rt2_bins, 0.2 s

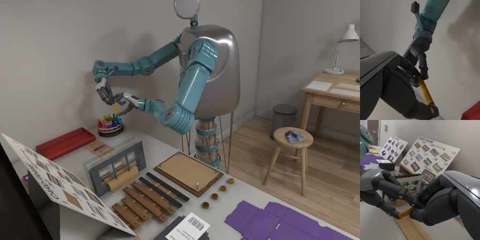R 495 85 1063, -41 33 -85, 28 93 23, 3, tips 15 37 124, 24 56 126, 6 54 125. L 475 99 1039, 87 -14 -47, -41 33 -85, 44, tips 15 -6 124, 16 -86 125, 7 -45 63. Base. Camera 235 1212 1496, -6 -89 -46, -99 11 -8

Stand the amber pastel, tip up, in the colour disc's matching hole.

0 131 128 126 128 128 128 255 128 128 128 128 128 128 128 128 128 129 127 128 128 128 128 135 128 134 128 128 122 128 128 128 128 128 128 128
